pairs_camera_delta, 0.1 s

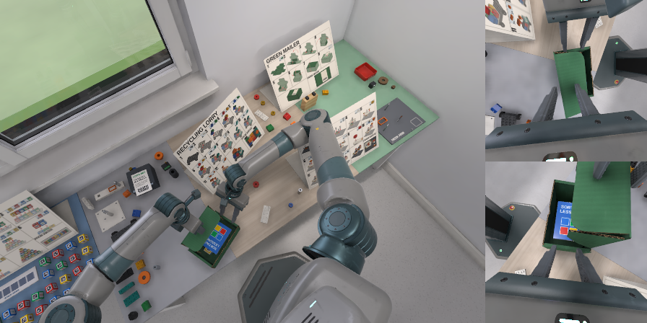R -63 235 1121, -16 70 69, -83 -47 29, 50. L -178 252 999, 15 45 88, 82 44 -36, 45. Base. Camera 1197, -8 -41 -91

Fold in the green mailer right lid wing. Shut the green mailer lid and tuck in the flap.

R: position x=+1 y=+2 z=+5 rotation rx=+0.2 ry=+0.2 rz=-0.1 grip=+1 | L: position x=+20 y=+18 z=+9 rotation rx=+2.1 ry=-2.9 rz=+0.9 grip=-1 | base forward=+0 left=+0 turn_left=+0.0
